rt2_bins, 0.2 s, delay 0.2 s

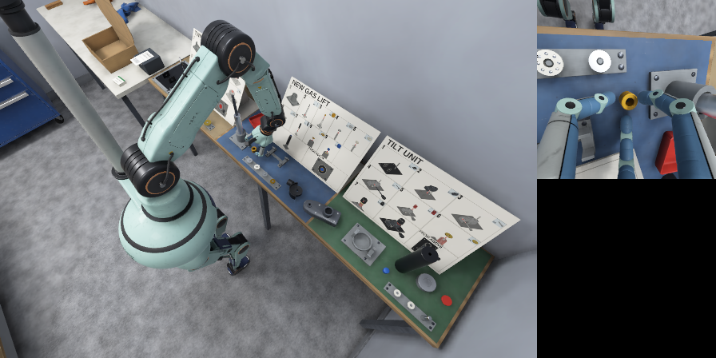R 380 64 25, -20 32 -93, 52 83 17, 36, tips 0 -26 146, 23 13 146, -23 13 147. Base. Camera -9 -501 936, 31 39 -87, 73 -68 -4

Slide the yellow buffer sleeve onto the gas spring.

0 127 128 128 109 115 128 190 128 128 128 128 128 128 128 128 128 128 128 128
